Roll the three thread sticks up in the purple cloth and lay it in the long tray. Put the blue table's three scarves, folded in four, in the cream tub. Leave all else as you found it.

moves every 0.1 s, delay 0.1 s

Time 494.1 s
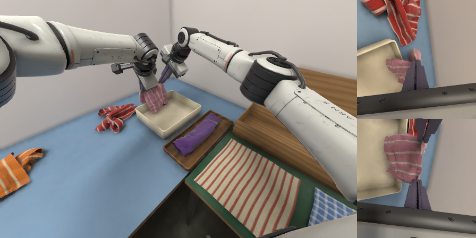C542 R474576409454579541443439555002e545532319 L454576388473578557452438562002e439512283 E485542

R505506496 L504505496495506500500e494507503
R509504491499500498500 L509505491494505498500e494504501
R514503487498500498500 L514503486494503496500e496499500
R517502483497500497500 L517503483494501496500e497497498
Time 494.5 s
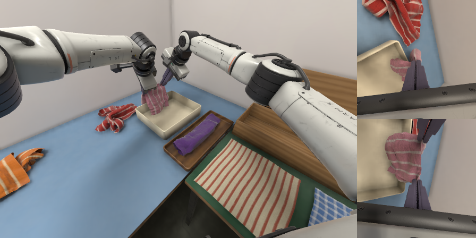C542 R477578406457581540442441556002e553533319 L457578385479583552455445570002e437513283 E485542

R519503481496499497500 L519503481495501495500
R520504480496499497500 L520504481495501495500
R520506481496500497500 L520504481495501495500
R519507482496500497500 L519506481495501496500
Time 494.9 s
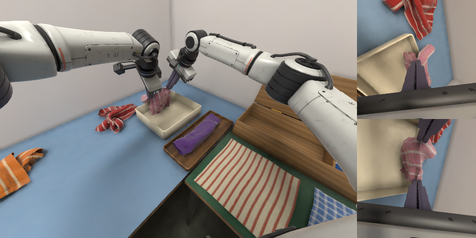C542 R486580398460584536439446559002e565532319 L466580377486588546453454575002e435511283 E485542

R518508482496500497500e521497496 L518509482496500496500
R518511482497500497500 L518511483496500496500
R517512483497500497500 L517513483496501497500
R517515484497500497500 L516515484496501497500
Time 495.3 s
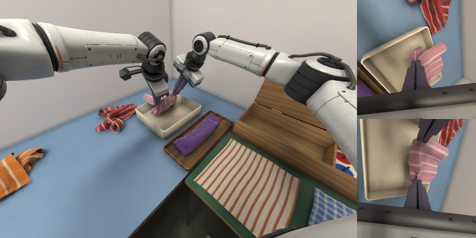C542 R493583391464587533438451561002e572532318 L473583370491591541451460578002e435511282 E485542

R516516485497500497500 L516516485497501497500
R514515487497500497500 L514515486497501497500
R511513489497499497500 L511513489497500497500
R508511492 L508511492498500498500
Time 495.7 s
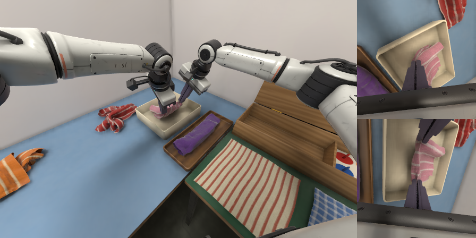C542 R501591384468590529435457563002e580534316 L481590363496593536450467580002e435512283 E485542

R506508495498500499500 L506508494499501499500
R503504497 L503504497e502498499
hold
hold
